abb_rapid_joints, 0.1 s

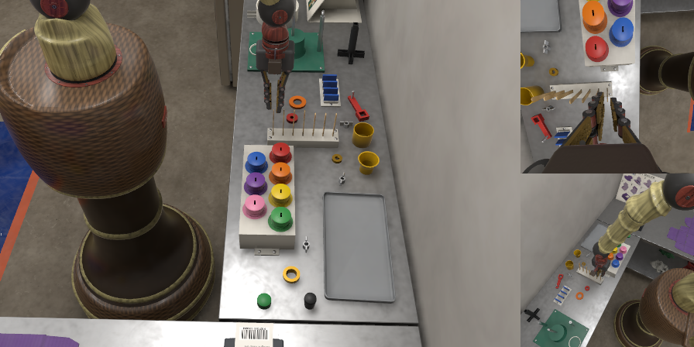R joints -5 15 42 101 -7 22 102, 494 25 147, 0 -5 -100, -100 2 0, 12. Torso joints 358. Camera 474 -974 1093, -1 62 -78, 100 1 0
MoveAbsJ [-4.6,14.8,42.0,101.1,-7.0,22.3,102.5], vmax, fine, tool0;
g_MoveTo 12.5;
Set_torso [358.4];

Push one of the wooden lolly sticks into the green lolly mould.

MoveAbsJ [-4.3,16.2,42.7,100.3,-7.5,21.1,102.2], vmax, fine, tool0;
